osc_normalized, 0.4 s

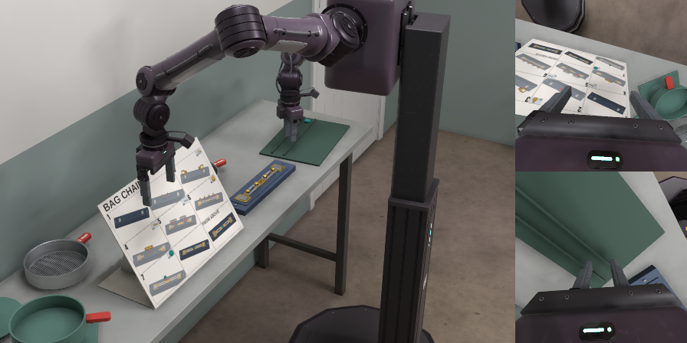R 378 -332 61, 0 0 -100, -70 71 0, 34. L 434 462 288, 0 0 -100, 0 100 0, 110. Base. Camera -409 1855 1259, 33 -80 -50, -93 -38 -2

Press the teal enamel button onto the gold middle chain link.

[0.030, -0.559, -0.001, 0.001, 0.011, -0.472, 0.38, 0.000, -0.003, 0.002, 0.000, 0.000, 0.000, -1.00, 0.000, 0.000, 0.000]
